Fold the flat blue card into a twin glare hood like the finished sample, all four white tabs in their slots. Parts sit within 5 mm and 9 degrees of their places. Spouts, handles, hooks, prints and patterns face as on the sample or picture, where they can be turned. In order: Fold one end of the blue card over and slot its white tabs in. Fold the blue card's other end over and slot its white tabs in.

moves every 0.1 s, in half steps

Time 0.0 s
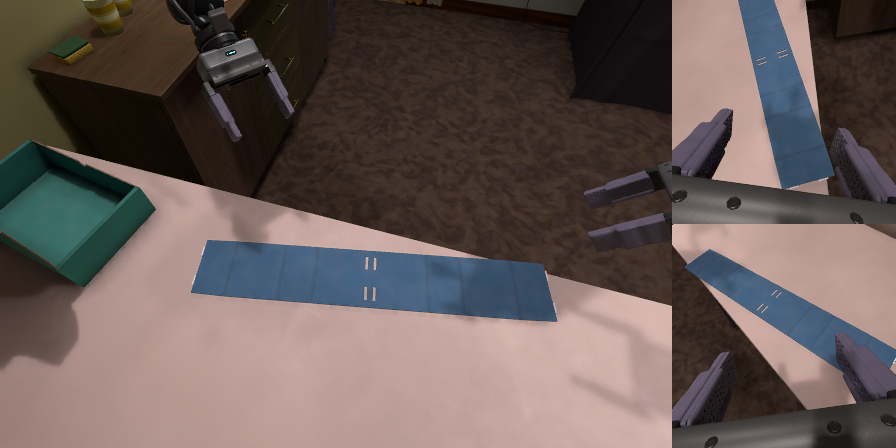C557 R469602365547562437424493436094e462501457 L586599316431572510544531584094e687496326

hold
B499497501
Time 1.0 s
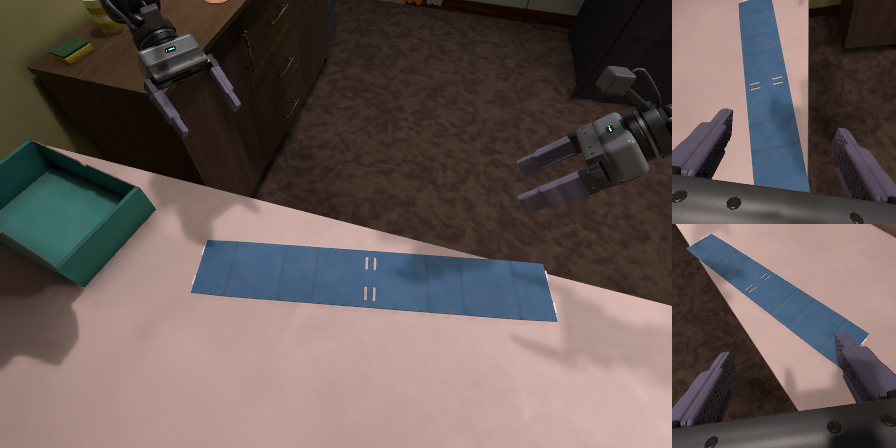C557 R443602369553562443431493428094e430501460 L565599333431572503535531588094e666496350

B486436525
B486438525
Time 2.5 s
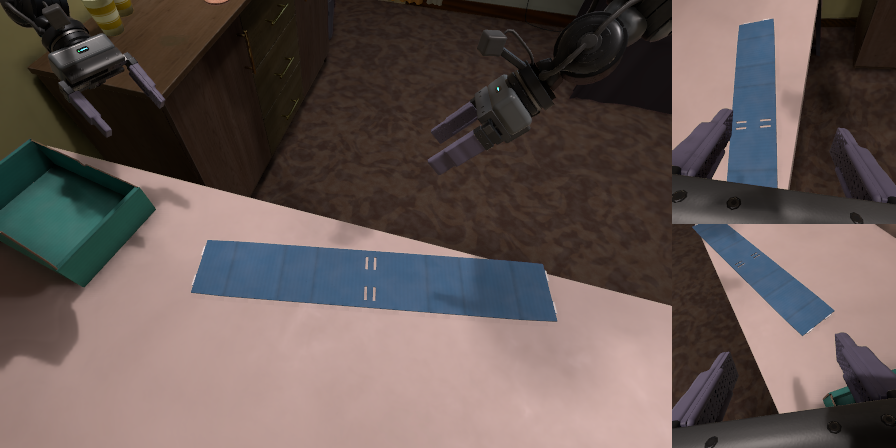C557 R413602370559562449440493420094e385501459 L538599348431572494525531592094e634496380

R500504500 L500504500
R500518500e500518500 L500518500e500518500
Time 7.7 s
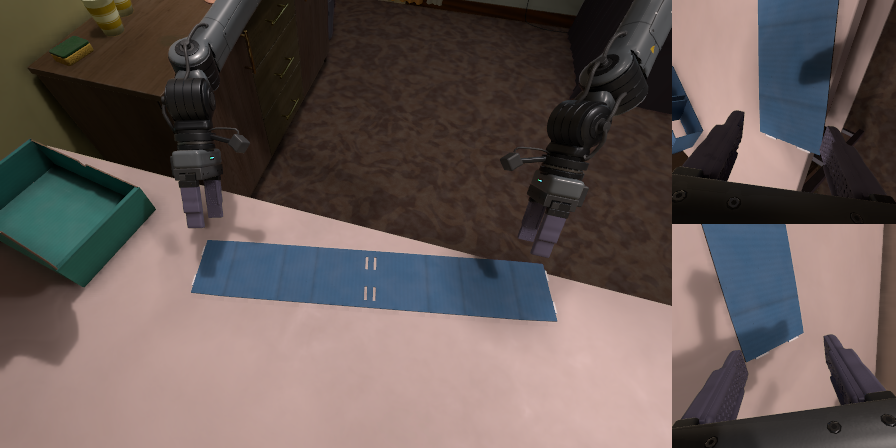C557 R438638340503572431485432428074e463579461 L589639327484577438512564576074e643555427

R499524490499566449500 L518518488508420556500e413586584
R499524494498568447500 L519522495506420555500e382588588
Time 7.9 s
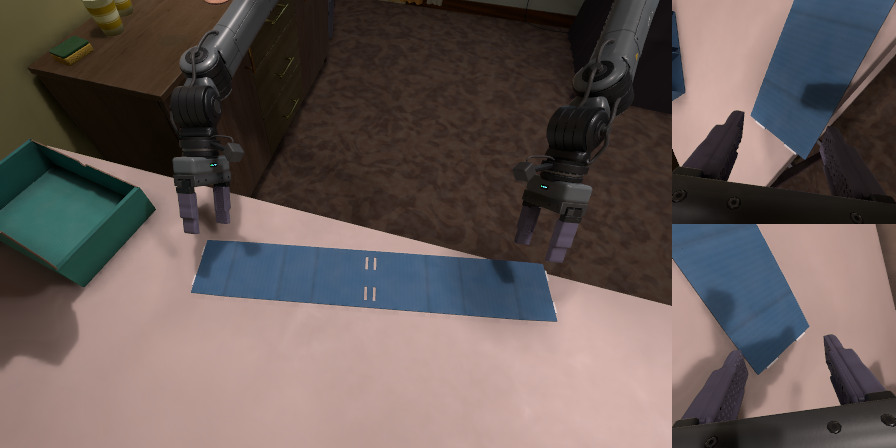C557 R438641338500572430455438436074e471579457 L591641325487576436475560576074e634565436

R501526496498568447500e559492468 L521522493502420555500e358578576
R499526494496568447500e529496482 L521524493500422555500e336564557
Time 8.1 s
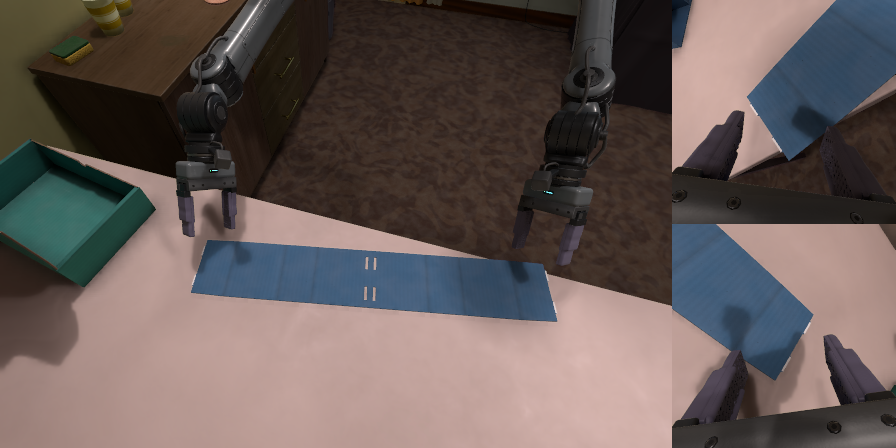C557 R438644338497572430428450452074e478578453 L593643325491574434442550564074e619573444

R497528495494570445500e511498492 L515526494500426555500e321546533
R496524497492570446500e509498493 L508526497498428554500e319524506
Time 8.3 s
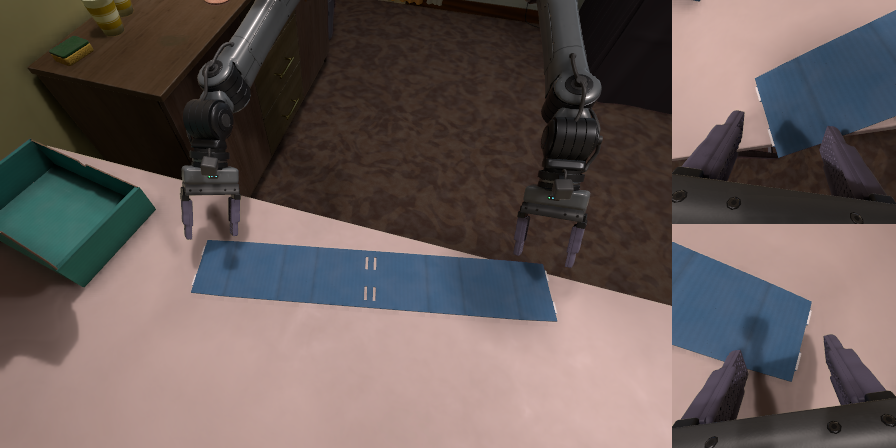C557 R438647337493571430409467475074e479578452 L596646325495573432417535543074e600578448

R498520498492560454500e505498497 L503520496495436548500e344504488
R500514498493542467500e496500501 L501514496495450538500e397494483
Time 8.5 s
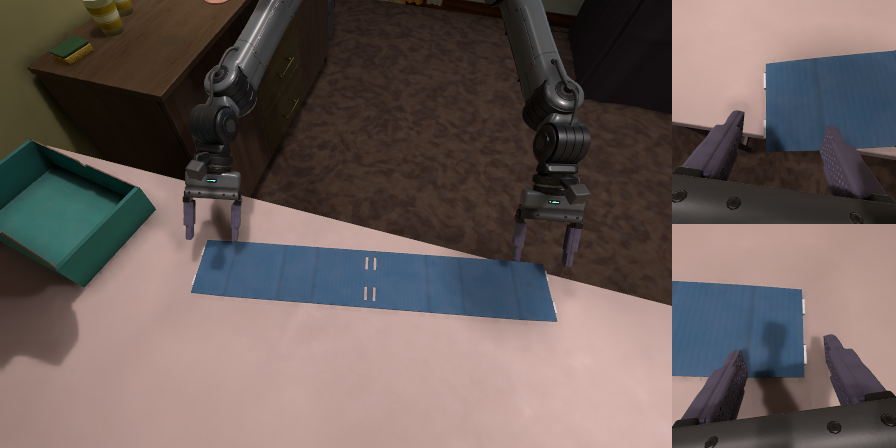C557 R438649337490571430401484498074e480578452 L596649325498571430404518520074e583579447

R500508500496522483500e496502501 L499506496497472520500
Re498500502
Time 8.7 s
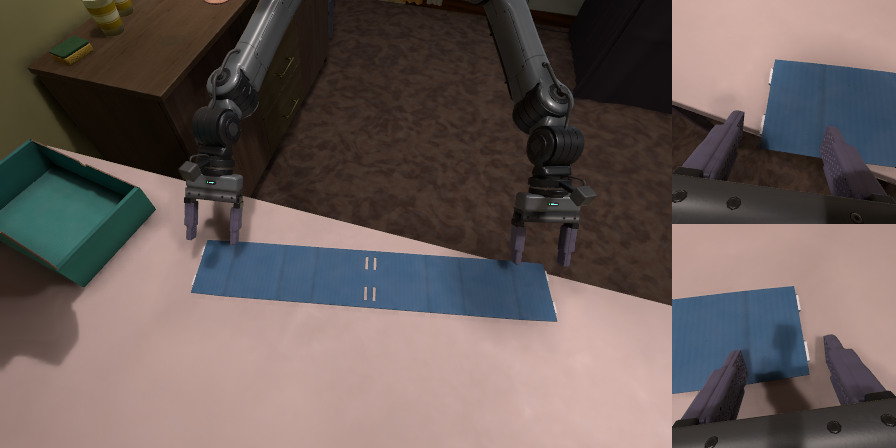C557 R437650337488570430401491508074e479578452 L596650325500571429401509508074e577579446

L501496496500500500500
R500498498500500500500 L498498498
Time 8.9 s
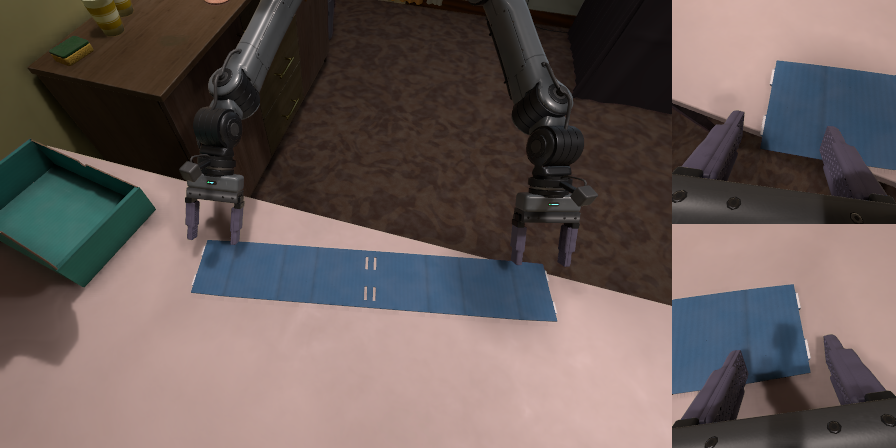C557 R438650337488571430401491508074e479578452 L596650324501571429401509508074e577578445

hold
hold
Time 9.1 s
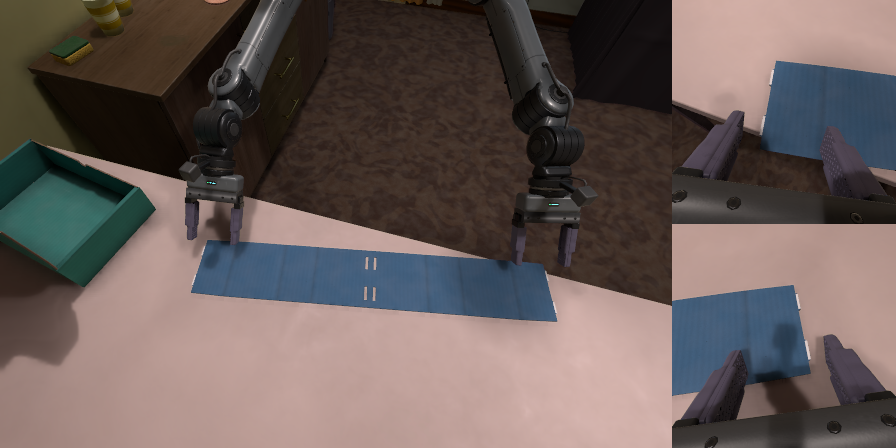C557 R438650337488571430401491508074e479578452 L596650324500571429401509508074e577578445

hold
R500510500498502488500 L496508499500496512500
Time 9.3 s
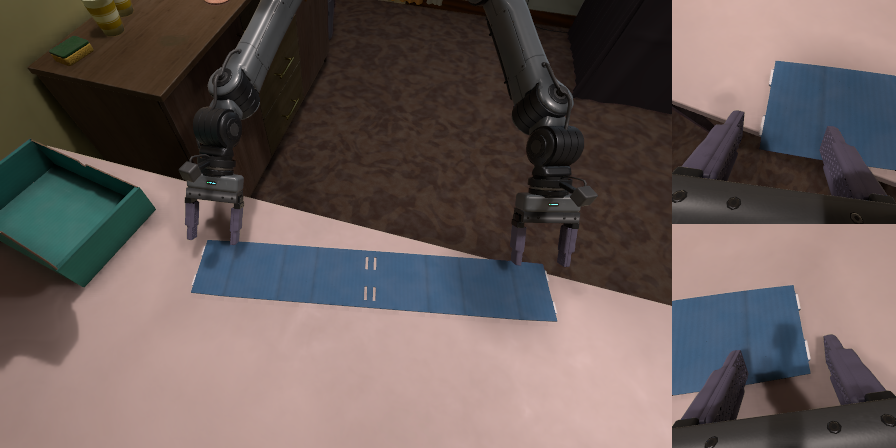C557 R438650337488571430401491508074e479578452 L596650324500571429401509508074e577578445

R500518500498504475500 L492516499501494524500
R500522500497504479500 L492520499501496522500
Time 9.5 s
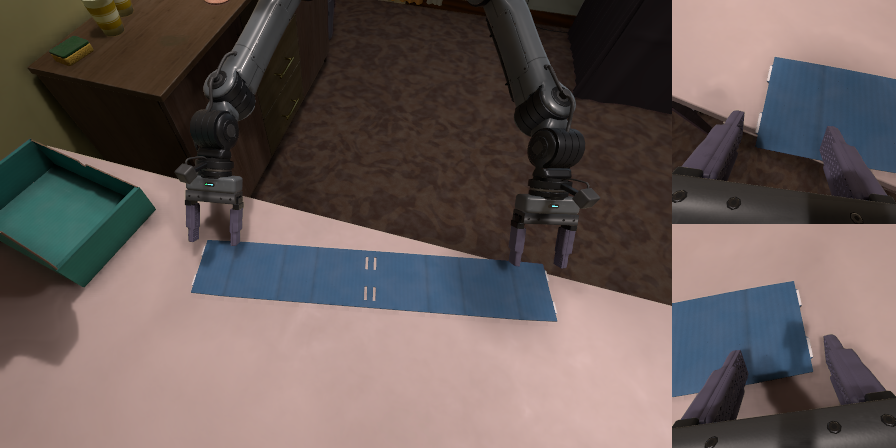C557 R438652337493571430400500510074e478578450 L595652324496571429400500506074e577578444

R504520499498502488500 L494520499500498512500e492498483
R512514500 L492512501e481498489
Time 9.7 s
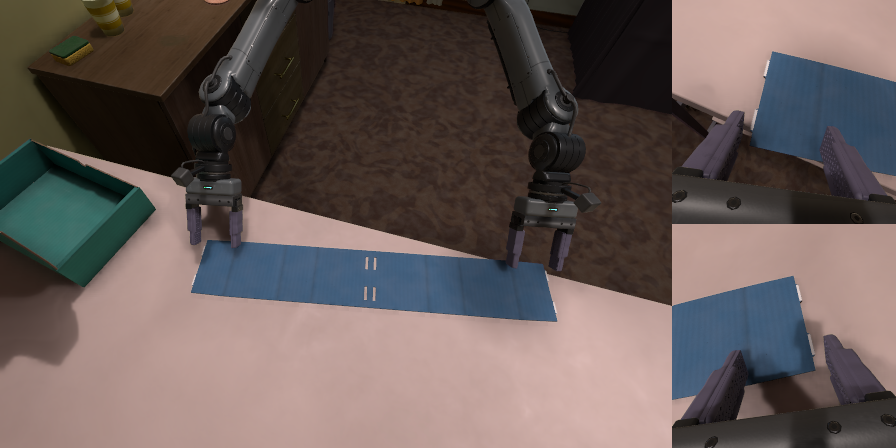C557 R438654337496570429401506511074e477578449 L595654324493570429400495505074e576578442

R512504500 L484504502500500502500e479498495
R518504499 L486502502
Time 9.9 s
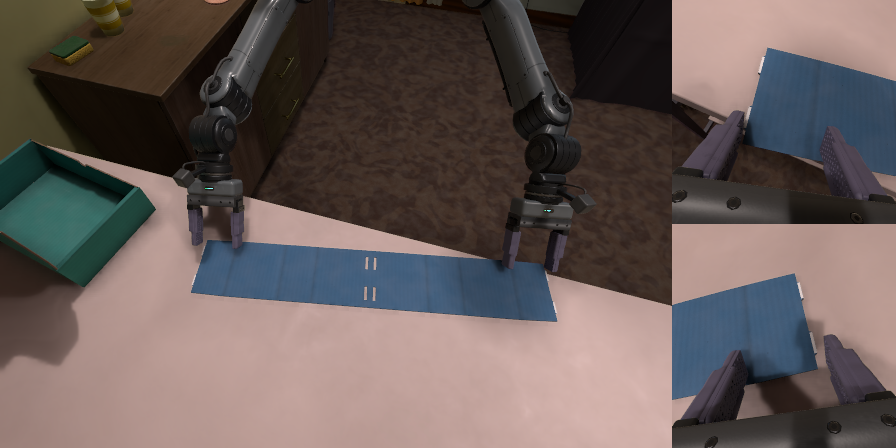C557 R439654337496570429401506511074e478578449 L592655324492570429400494505074e574578441

R522504499 L490500501
R520502499 L494500501
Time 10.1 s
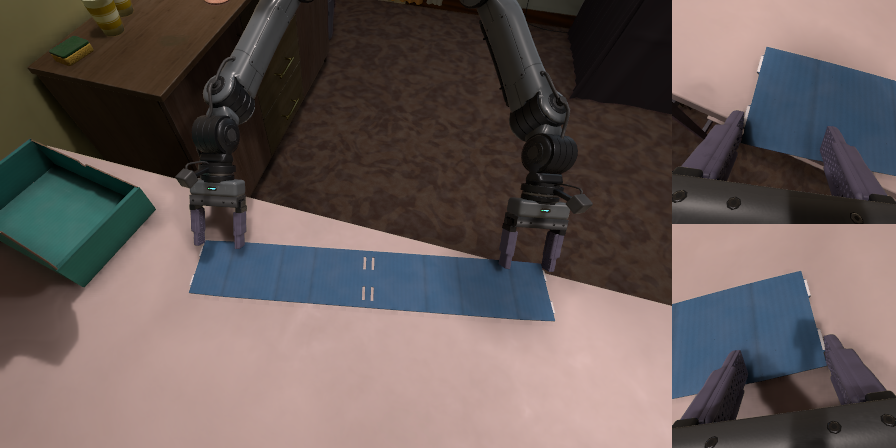C557 R440655337495570429401505511075e479578449 L592655324493570429400494504075e573578441

L492500501
hold
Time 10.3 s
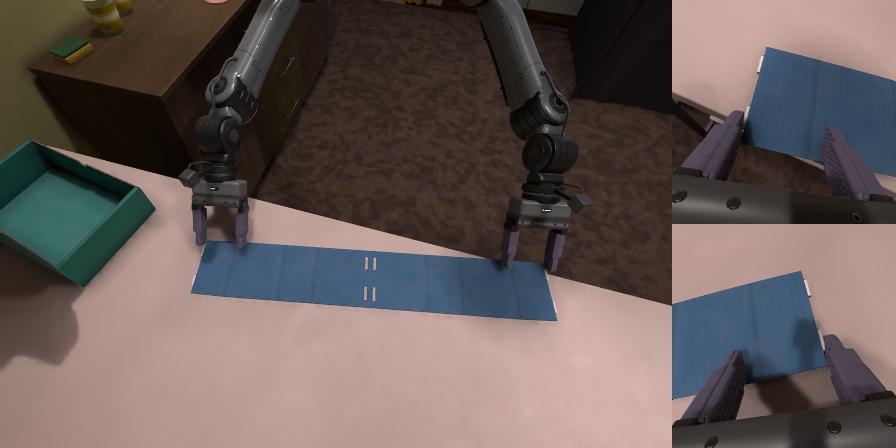C557 R441655337495570429401505512075e479578449 L592655324493570429400495504075e573578442

hold
R514498498501498508500e498500512 L484496502501500492500e500500514
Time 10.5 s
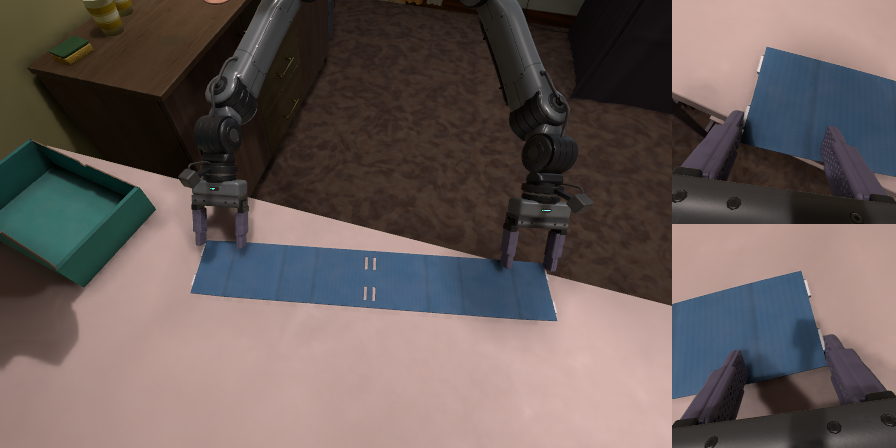C557 R440655337495570429401505512075e479578449 L592655324494570429400495504075e573578442

R519492497503498521500e503500521 L479490503499500478500e501502524
R525486498505498535500e511500522 L473486502499502464500e496500526
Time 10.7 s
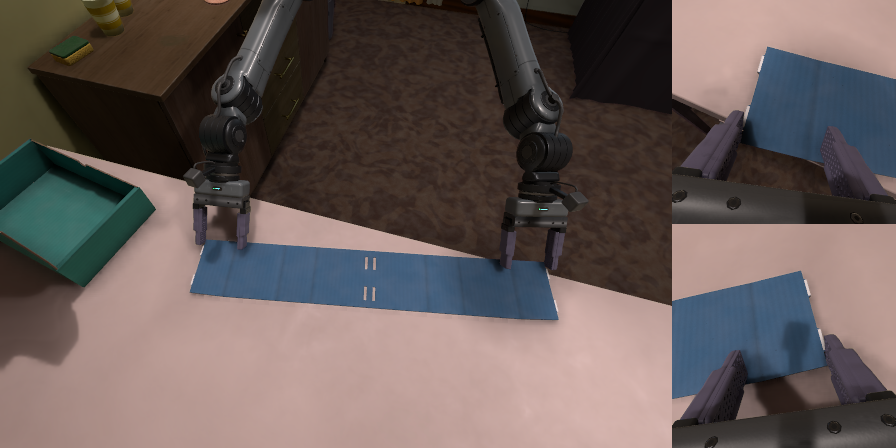C557 R441654336489570430401496512075e479578451 L592653324501570429400504503075e573578444

R533482497506498545500e511500520 L467482501498502455500e497500520
R543482496507498550500e508500511 L457480502497504451500e495500509
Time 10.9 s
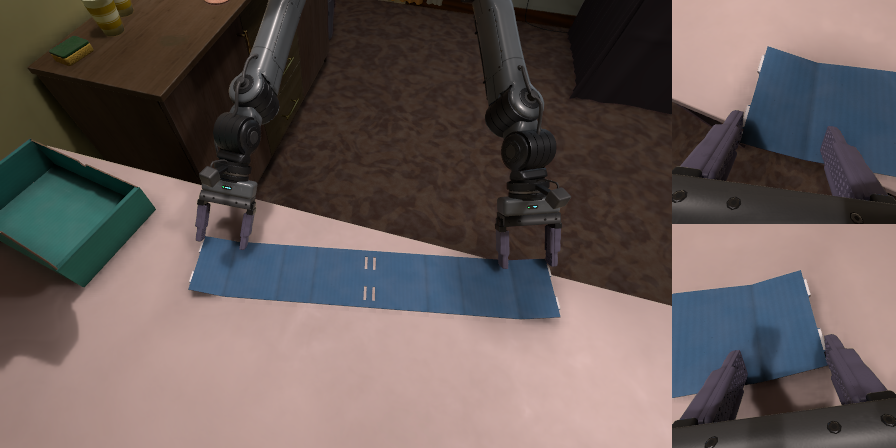C557 R442652336475568431403478512075e480578454 L591651324514568428403522502076e573578446

R541484496506496541500e502500502 L459486506500504458500e494500501
R502500500500494498500e474504510 L500502502502506500500
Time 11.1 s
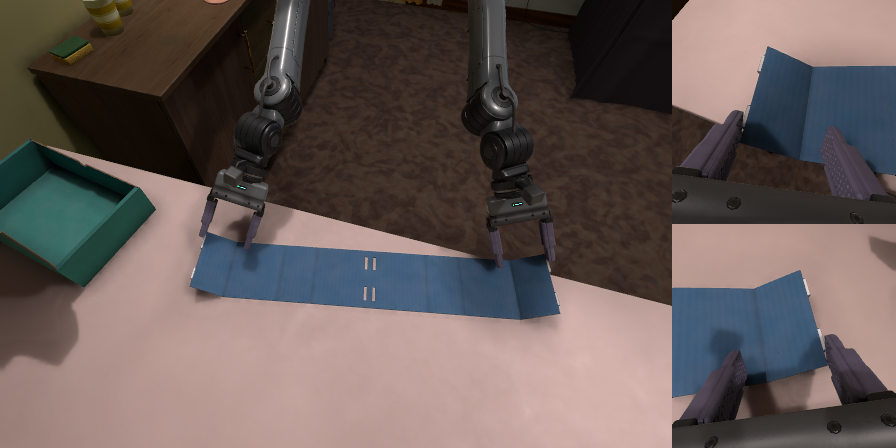C557 R444649336463564433409460512075e480578454 L588648325526564428408540502075e573578446

R459514504496492457500 L540514502504508541500
R458512510496494459500 L532494519504508539500
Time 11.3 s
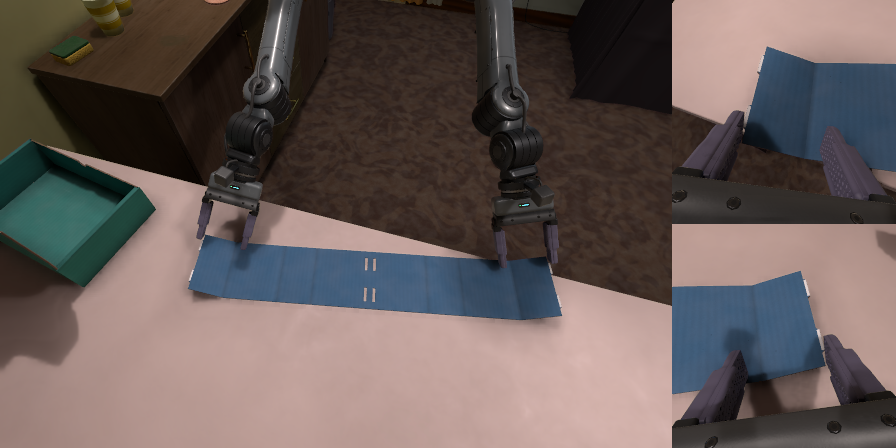C557 R441651336474568431404473510074e475579455 L592650325516568428404527505074e577579447

R479498503497496479500e492502503 L490464529503512519496
R494496499496496487500e508500497 L432456523503528510500
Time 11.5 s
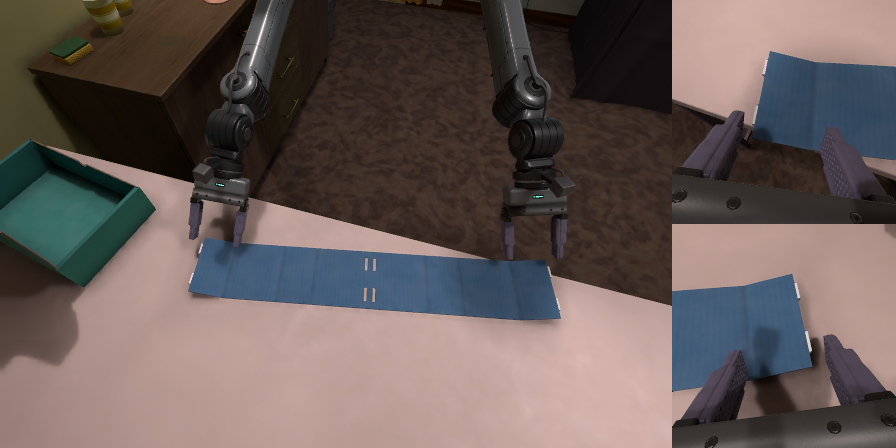C557 R438651337481569430402482509074e474579456 L591646328507570429402520509074e578579452

R498496500495496489500 L390456508505544509493
R498496500495498491500 L370468489506552511500e506500485
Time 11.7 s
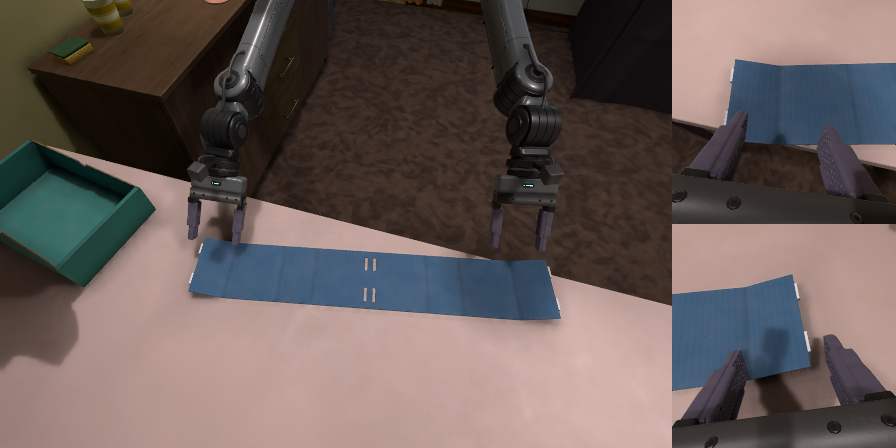C557 R438650337485568429401486508074e474579455 L580642329494571430405516525067e578579455

R496496499497498493500 L366482475506554511497e499500451
L368492465506556511500
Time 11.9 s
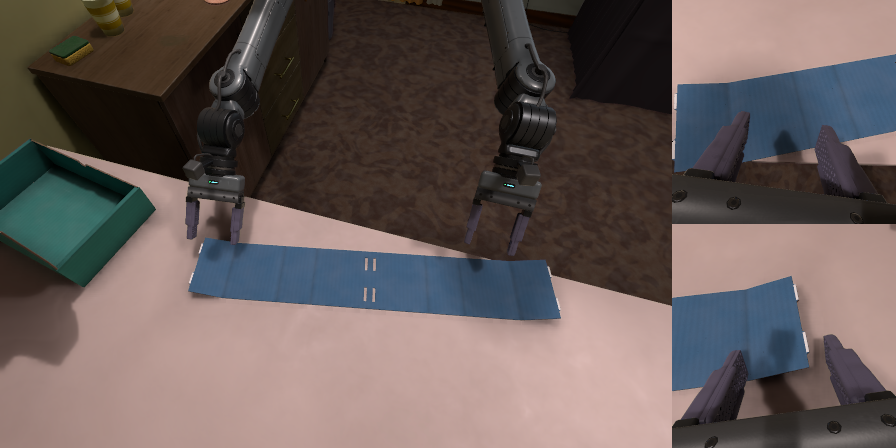C557 R438650337487568428401489507074e473579456 L565640327477572434411512544064e578579450

R500498500498500498500 L366502462506556513497
R500500500 L372518463506554513500
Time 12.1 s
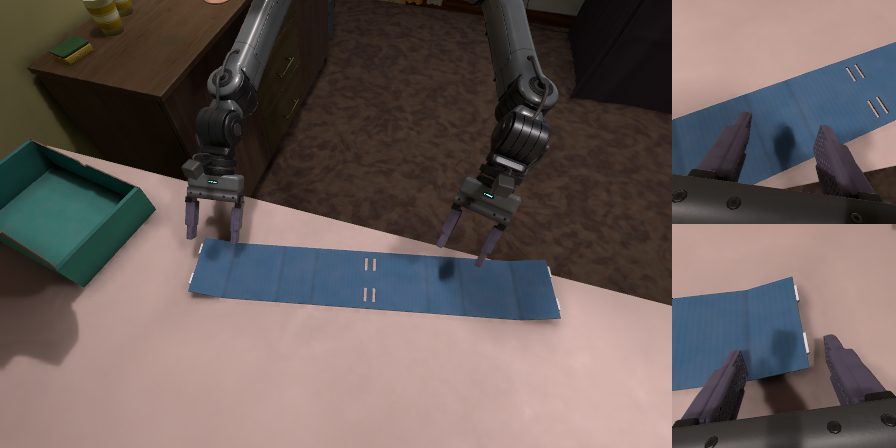C557 R438650337487568427401489507074e473579456 L551640323461572443421507562061e577578440

L380534466506552511500
L416546478505536509500
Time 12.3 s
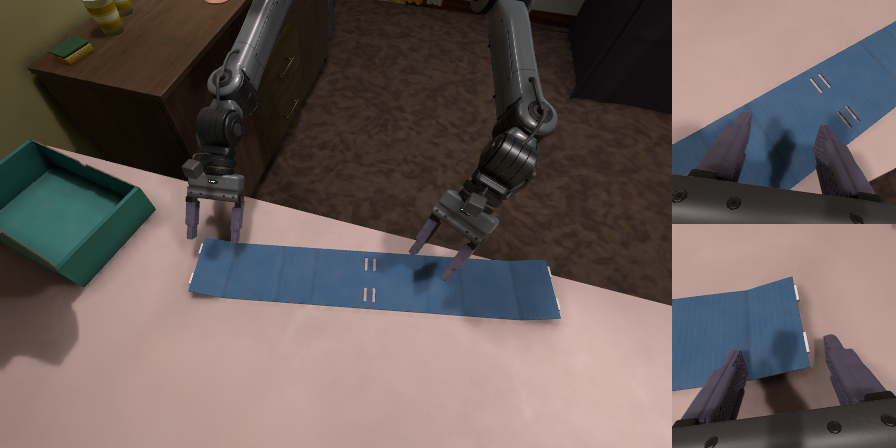C557 R438650337488567427401490508074e473579456 L538643319448571453435502576061e577576427

L455550487501520504500
L484536500
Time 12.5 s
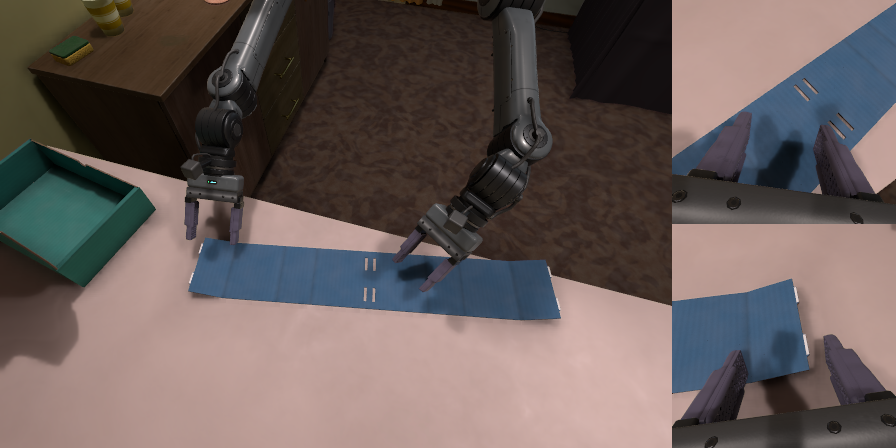C557 R438650337488567427401490507074e473579456 L532649317443571458441501581061e577573419

L496512499
hold
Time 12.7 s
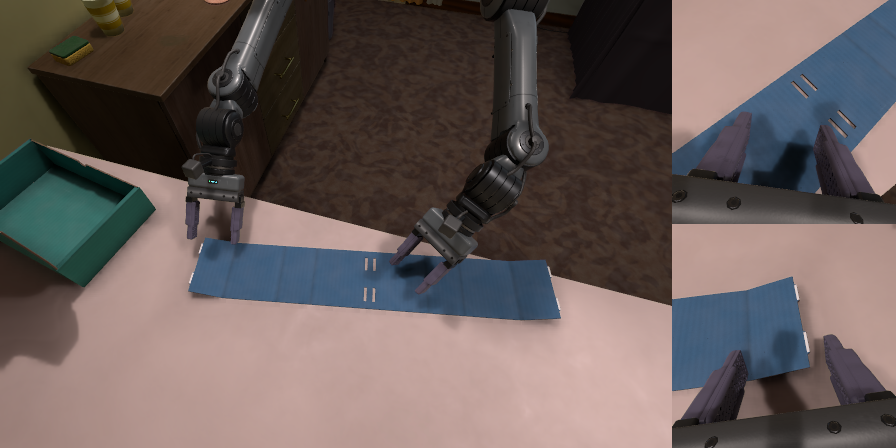C557 R438650337488568427401490507074e473579456 L532650318443571458442501581061e577573418

hold
hold
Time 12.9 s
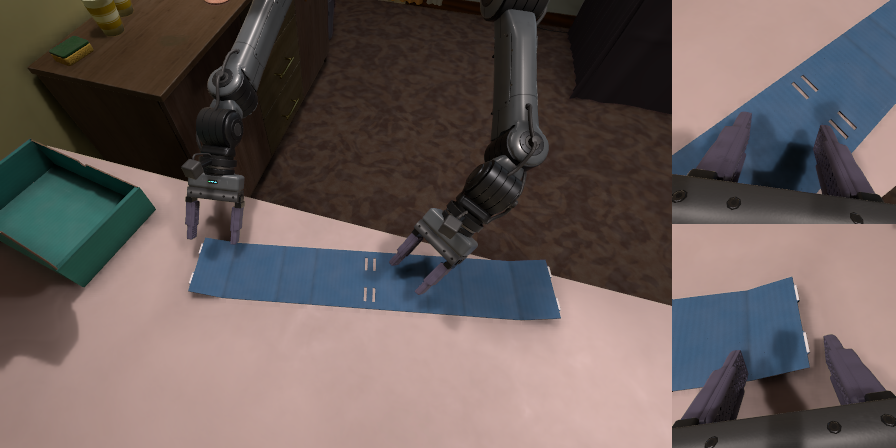C557 R438650337488567427401490507074e473579456 L532650317443571458442501581061e577573418

hold
R500504500501500496500e509500493 L500506500502500500500
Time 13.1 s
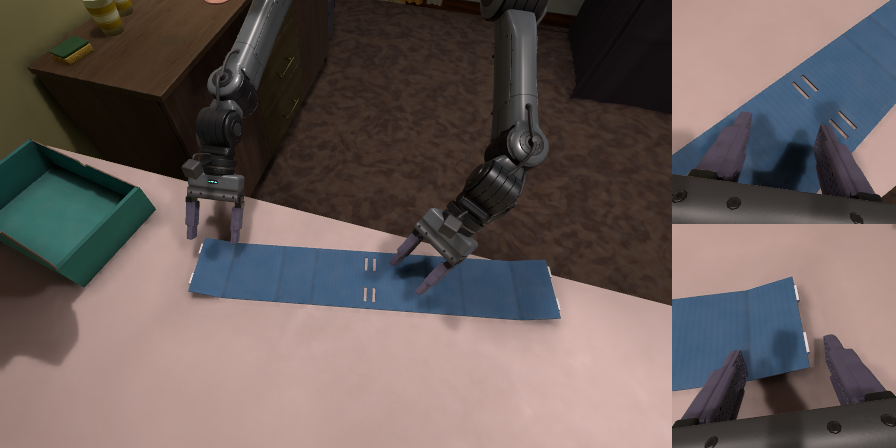C557 R438650337488568427401490507074e473579456 L532650317443571458442501581061e577573418

R502508500499500492500e512500488 L500512498
R504514499496500487500e510498483 L501516496
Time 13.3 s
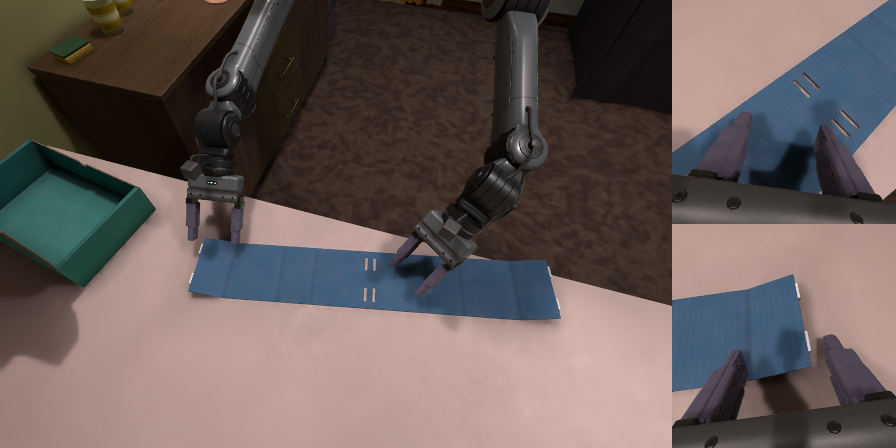C557 R438651337490567427400494507074e475579454 L532652317443571459442500581061e578573417

R502518500496500483500e503498482 L500518498500502500500
R502516500498500486500e500500484 L503524505
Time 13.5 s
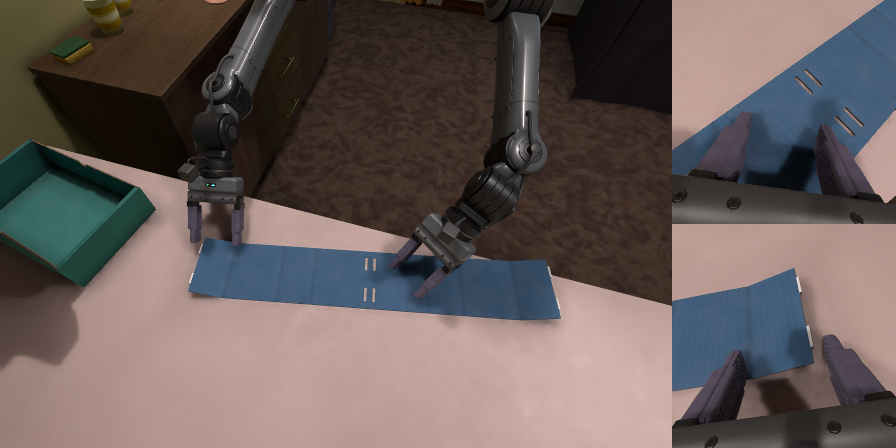C557 R438653337494567426400499508074e475578452 L532654317443571459442500582061e578572415

R504510501497500490500e504498488 L509526509
R514504500497500495500 L508522511
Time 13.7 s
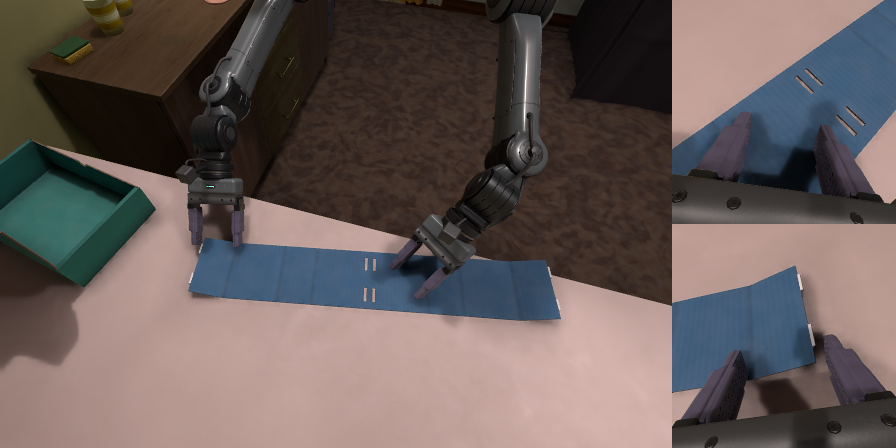C557 R439654337497566425400504508074e476578451 L532654317442570458442500582061e579572414

R520494501496500501500
R524474501489500506500
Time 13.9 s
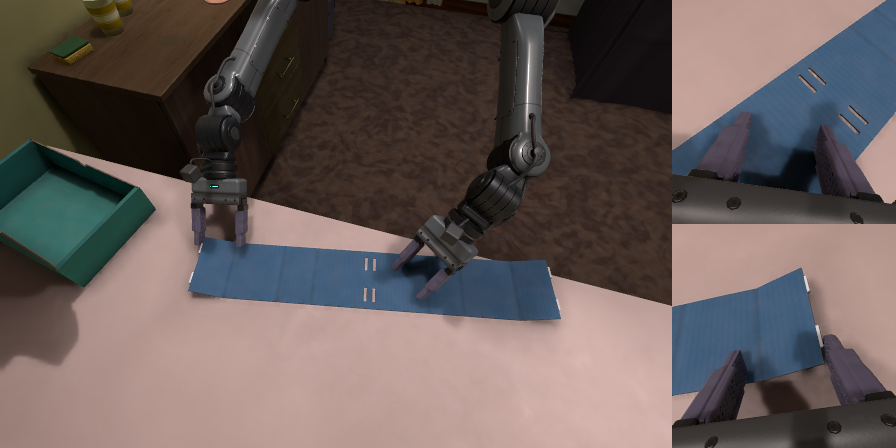C557 R441652336496564424400502508074e477578451 L533654316441570458442500582061e579571414

R526458504482500512500e523500536
R534456501480500513500e512500544
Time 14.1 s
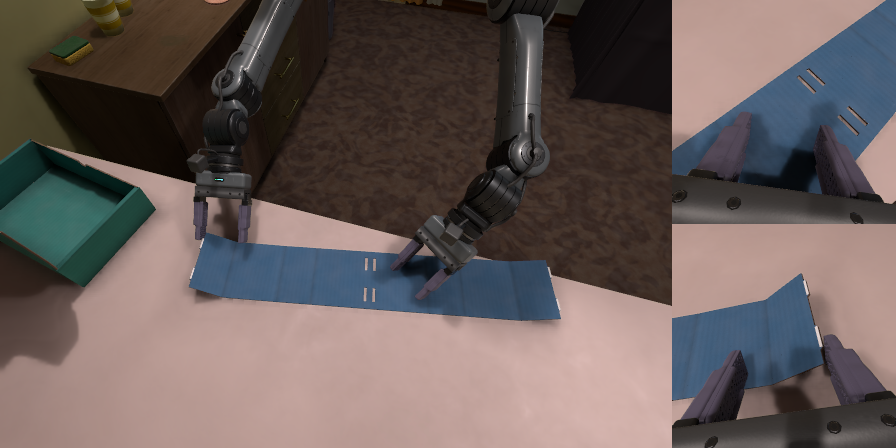C557 R443647336492558419400498508074e480578455 L532654316441569458442500582061e579572414

R542462500478498513500e508500542
R551470499478498513500e507498535
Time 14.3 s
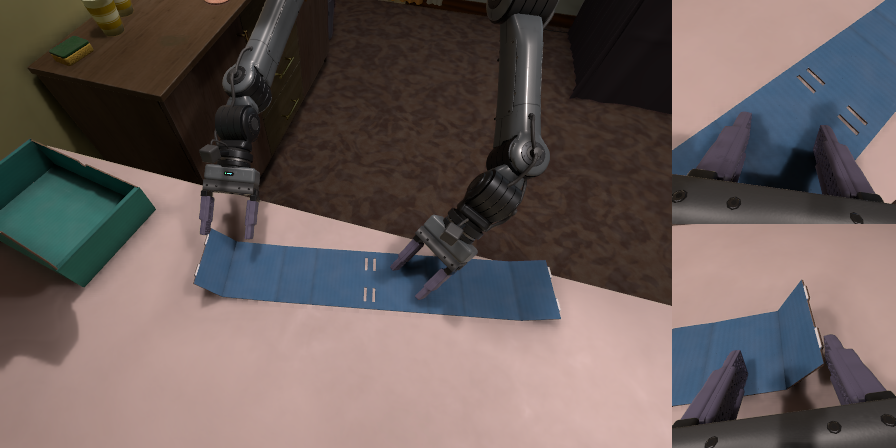C557 R447643336490551414401494508074e481578459 L532654317441569458442500582061e579572414

R559478498480498511500e502498531
R561488499482498510500e501498520
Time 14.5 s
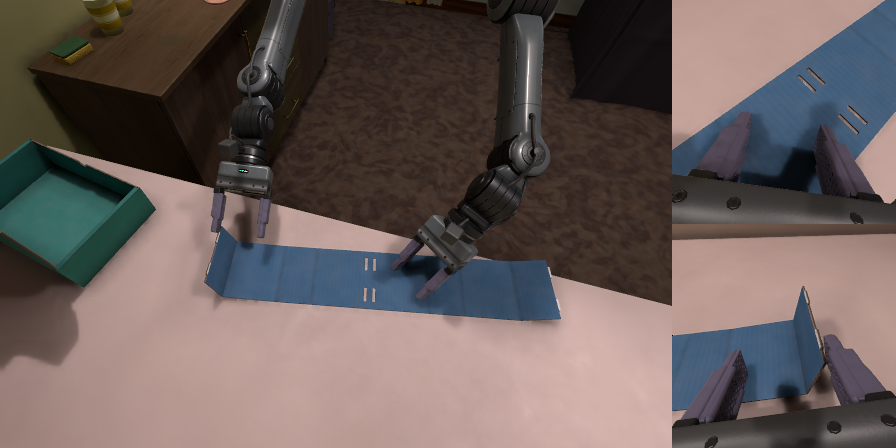C557 R454641335488544411401490508074e481578463 L533654317441569458442500582061e579572414

R553504500487498508460e497500510
R515536506493498505460e479504491
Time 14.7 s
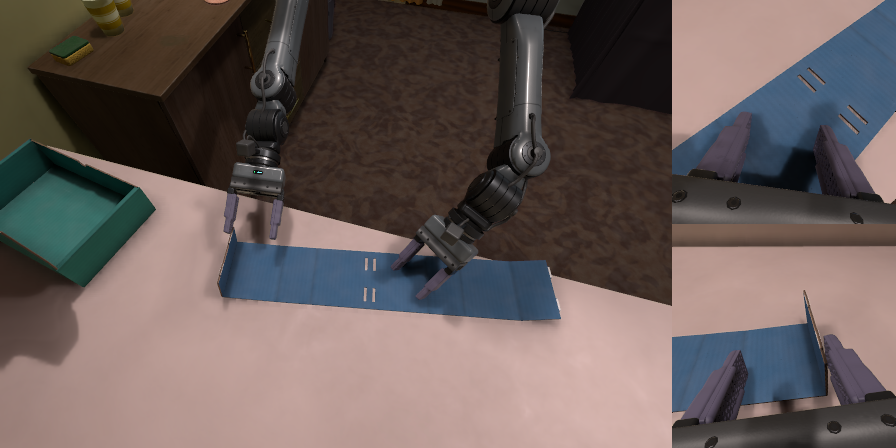C557 R459642335488539409401488508074e481578464 L533654317441569458442500582061e579572414

R476562511498498502460e463508476
R460548510
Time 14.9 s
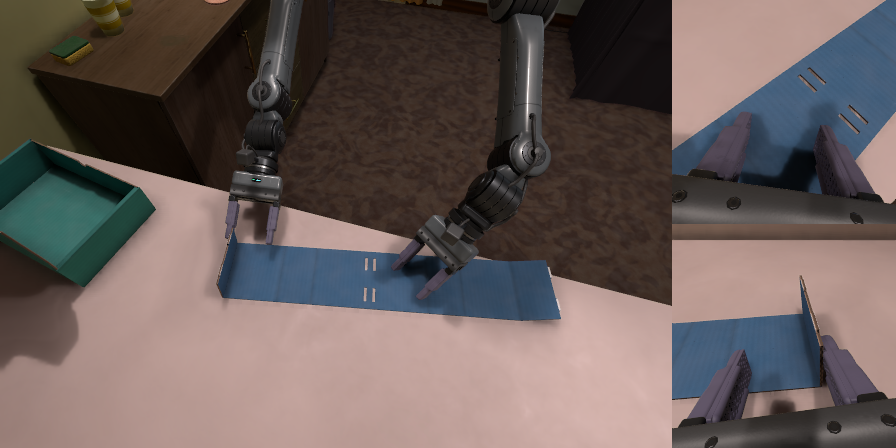C557 R455649335488539409401487507060e477578461 L533654316441569458442500582061e579572414

R461518506500500498460e484504488
R469504506500500498460e497500492
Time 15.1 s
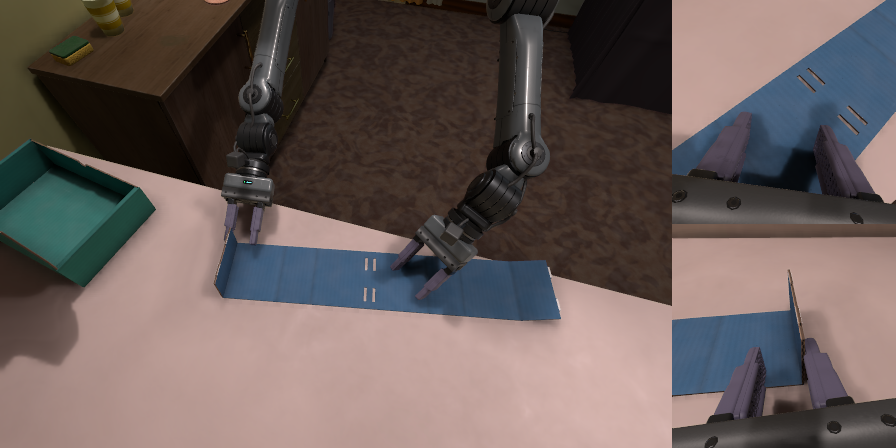C557 R451650336488538408401488508034e475579460 L533654317441569458442500582061e579572414

R475502504502500500462
R485502504
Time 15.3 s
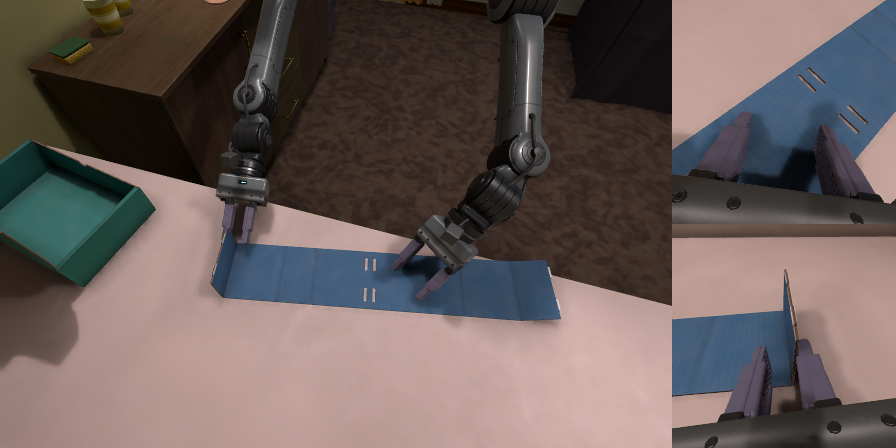C557 R448650336488539409401487507020e474579459 L533654317441569458442500582061e579572414

R493500503500500500500
R501502504
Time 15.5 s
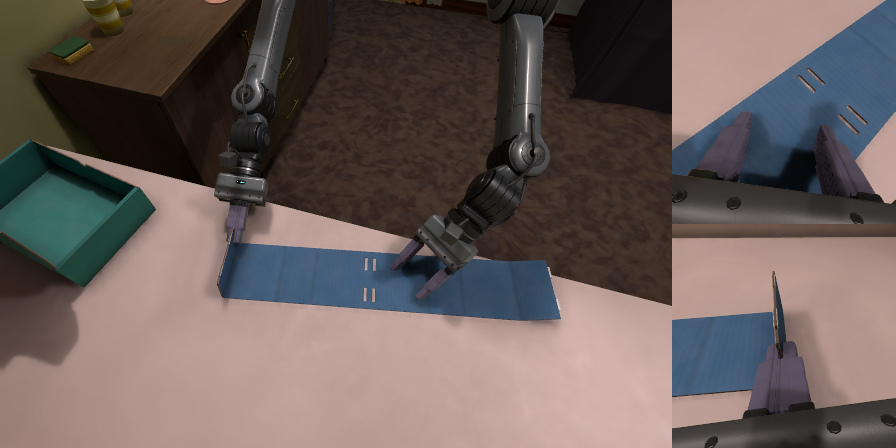C557 R448650336488539409401488507002e474579459 L533654317441569458442500582061e579572414

hold
hold
hold
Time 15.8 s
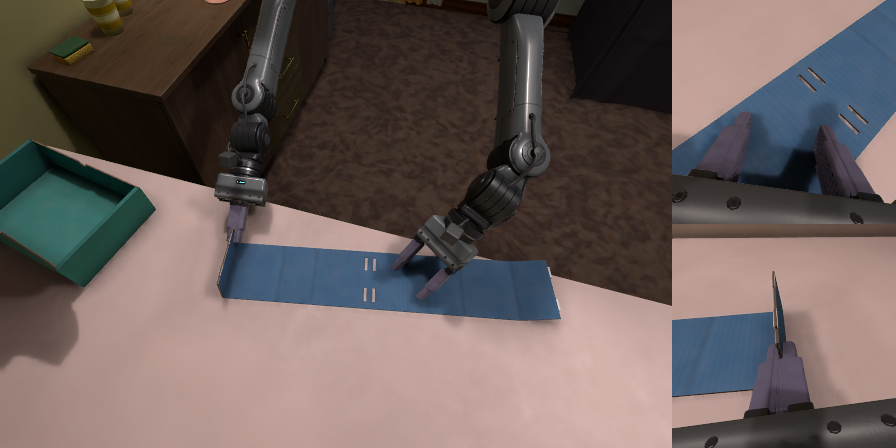C557 R448650336488539409401488507002e474579459 L533654317441569458442500582061e579572414

R503484505496500514508
R510468503494498529500
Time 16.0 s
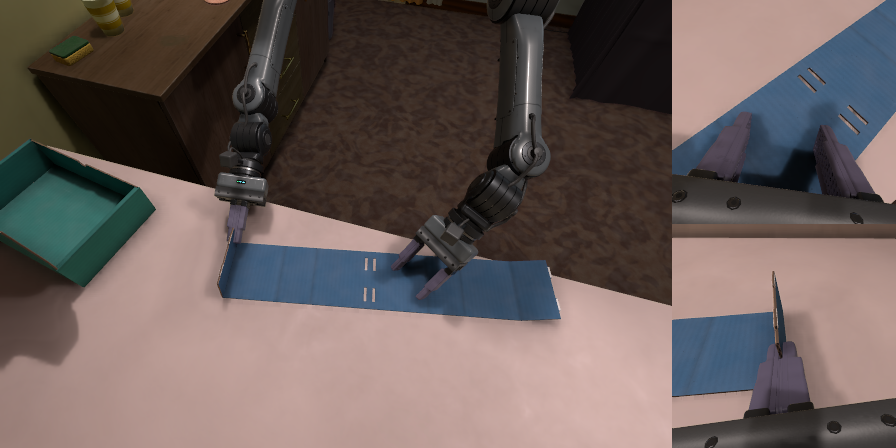C557 R448649336487539409402484508002e475579460 L533654316441569458442500582061e579572414

R514456502489496537500
R518452501482494540500
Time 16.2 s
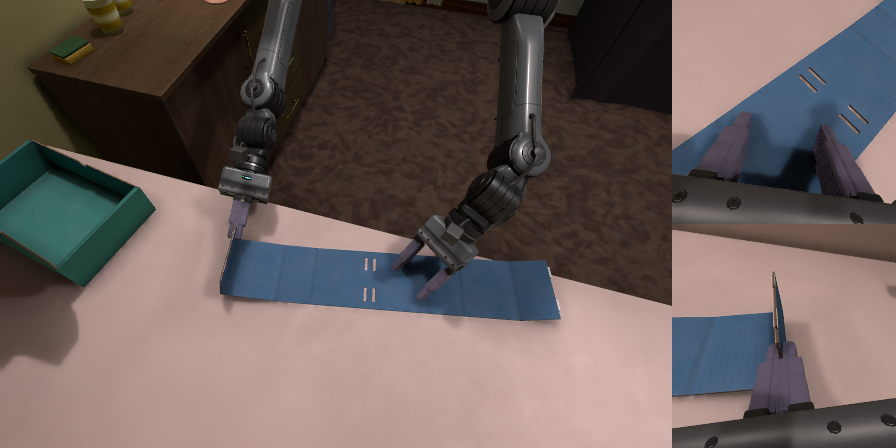C557 R450644335482535408405471507003e477578462 L533654317441570458442500582061e579572414

R524452501482490544508
R528452500483488546500
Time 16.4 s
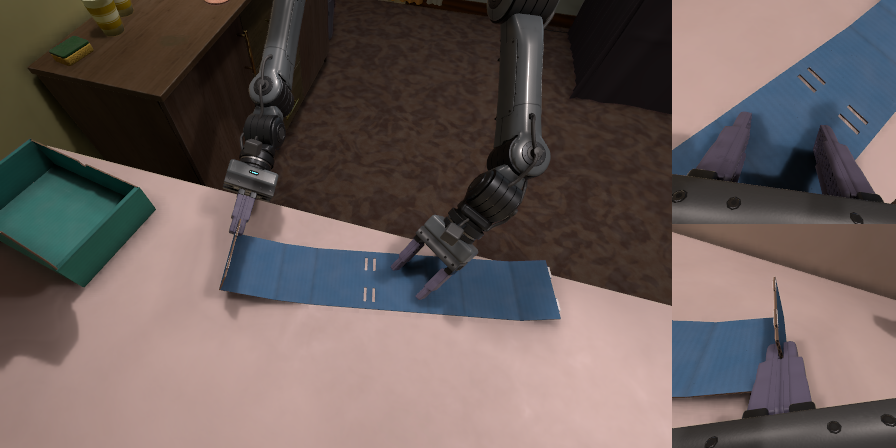C557 R452639335480527406411456507003e479578464 L533654317441570458442500582061e579572414

R534452501485488548500
R540452500486484553500
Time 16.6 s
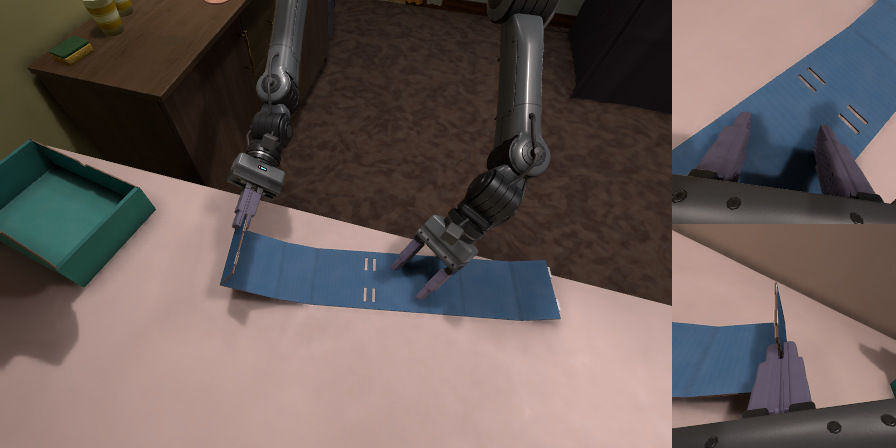C557 R456634335479519404420440506003e479578465 L533654317441570458442500582061e579572414

R547456499488482555500
R553460498488480555500
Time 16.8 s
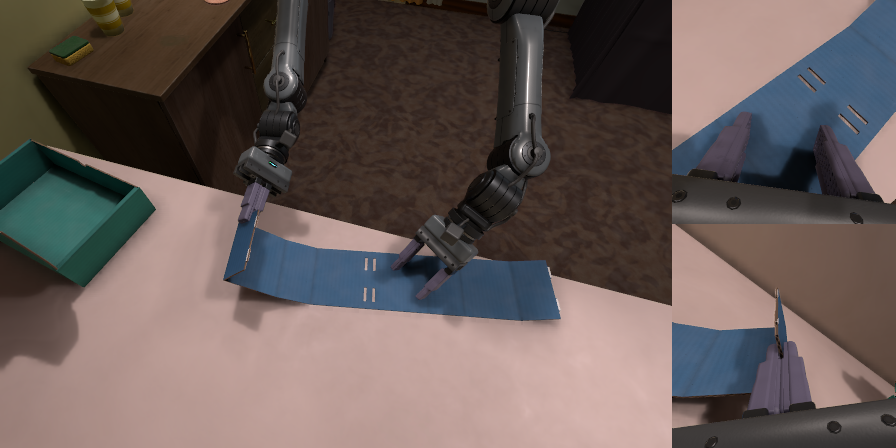C557 R460629335481511402434425505003e478578467 L533654317441569458442500582061e579572414

R561464499490478557500
R565470497494476558500e457504504
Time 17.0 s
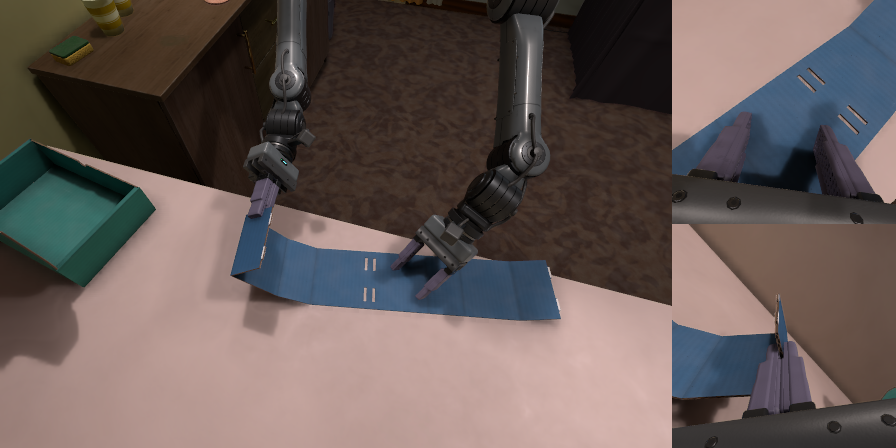C557 R467625334486504401451413504003e476578468 L533654317441569458442500582061e579572414

R567478498496476558500
R569486498499474561500
